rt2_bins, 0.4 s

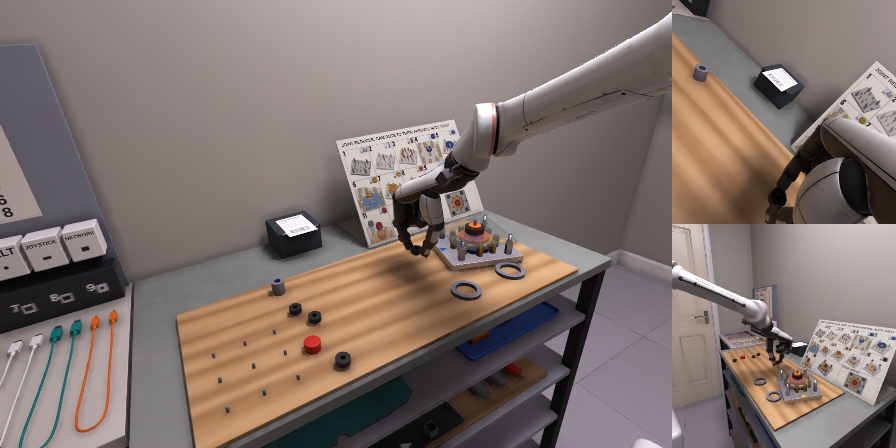R 610 -140 879, 1 -1 -100, 100 0 1, 8, tips 21 45 176, 22 88 178, 9 62 92, -14 58 81, -31 58 74. Base. Camera 187 414 1257, 71 -56 -42, -65 -76 -8

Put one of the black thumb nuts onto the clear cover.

0 144 67 155 128 128 128 255 128 128 128 128 128 128 128 129 126 127 129 127 127 129 127 128 128 128
